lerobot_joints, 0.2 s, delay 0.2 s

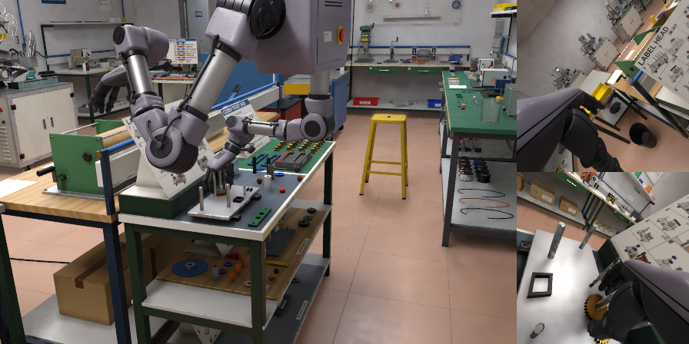R joints -5 1 96 35 -72 -64, 394 -181 853, 2 1 -100, 51 86 2, 51, tips 15 13 124, 23 80 125, 5 80 125, -11 40 66, -27 38 59. L joints 14 27 138 -160 104 -172, 438 231 1196, 13 16 -98, -99 11 -12, 96, tips 15 12 123, 26 -105 124, 5 -106 125, -16 -106 122, -40 -102 103. Torso joints 627. Base. Camera -515 1178 1424, 46 -84 -30, -88 -48 -2
{"right_j1.pos": -5.1, "right_j2.pos": 1.0, "right_j3.pos": 96.4, "right_j4.pos": 34.6, "right_j5.pos": -72.2, "right_j6.pos": -64.4, "right_grip.pos": 54, "right_thumb_x.pos": 15.0, "right_thumb_y.pos": 13.5, "right_thumb_z.pos": 124.3, "right_index_x.pos": 23.5, "right_index_y.pos": 79.8, "right_index_z.pos": 125.2, "right_middle_x.pos": 5.0, "right_middle_y.pos": 80.1, "right_middle_z.pos": 125.3, "right_ring_x.pos": -11.3, "right_ring_y.pos": 39.9, "right_ring_z.pos": 65.9, "right_little_x.pos": -27.1, "right_little_y.pos": 37.8, "right_little_z.pos": 59.0, "left_j1.pos": 13.9, "left_j2.pos": 26.6, "left_j3.pos": 137.7, "left_j4.pos": -160.3, "left_j5.pos": 104.2, "left_j6.pos": -171.5, "left_grip.pos": 100, "left_thumb_x.pos": 15.0, "left_thumb_y.pos": 12.0, "left_thumb_z.pos": 123.1, "left_index_x.pos": 25.9, "left_index_y.pos": -105.4, "left_index_z.pos": 124.4, "left_middle_x.pos": 5.0, "left_middle_y.pos": -106.2, "left_middle_z.pos": 125.3, "left_ring_x.pos": -16.1, "left_ring_y.pos": -106.3, "left_ring_z.pos": 121.7, "left_little_x.pos": -39.7, "left_little_y.pos": -102.0, "left_little_z.pos": 103.2, "t1.pos": 626.9, "forward.pos": 0.0, "left.pos": 0.0, "turn_left.pos": 0.0}

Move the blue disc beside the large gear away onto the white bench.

{"right_j1.pos": -5.9, "right_j2.pos": 1.0, "right_j3.pos": 104.9, "right_j4.pos": 33.5, "right_j5.pos": -78.5, "right_j6.pos": -59.9, "right_grip.pos": 54, "right_thumb_x.pos": 15.2, "right_thumb_y.pos": 13.6, "right_thumb_z.pos": 124.2, "right_index_x.pos": 23.9, "right_index_y.pos": 80.0, "right_index_z.pos": 125.2, "right_middle_x.pos": 5.0, "right_middle_y.pos": 80.2, "right_middle_z.pos": 125.3, "right_ring_x.pos": -11.5, "right_ring_y.pos": 39.6, "right_ring_z.pos": 66.3, "right_little_x.pos": -27.4, "right_little_y.pos": 37.6, "right_little_z.pos": 58.5, "left_j1.pos": 13.9, "left_j2.pos": 26.6, "left_j3.pos": 137.7, "left_j4.pos": -160.3, "left_j5.pos": 104.2, "left_j6.pos": -171.5, "left_grip.pos": 100, "left_thumb_x.pos": 15.0, "left_thumb_y.pos": 12.0, "left_thumb_z.pos": 123.1, "left_index_x.pos": 25.9, "left_index_y.pos": -105.4, "left_index_z.pos": 124.4, "left_middle_x.pos": 5.0, "left_middle_y.pos": -106.2, "left_middle_z.pos": 125.3, "left_ring_x.pos": -16.1, "left_ring_y.pos": -106.3, "left_ring_z.pos": 121.7, "left_little_x.pos": -39.7, "left_little_y.pos": -102.0, "left_little_z.pos": 103.2, "t1.pos": 627.0, "forward.pos": 0.1, "left.pos": 0.2, "turn_left.pos": 0.0}
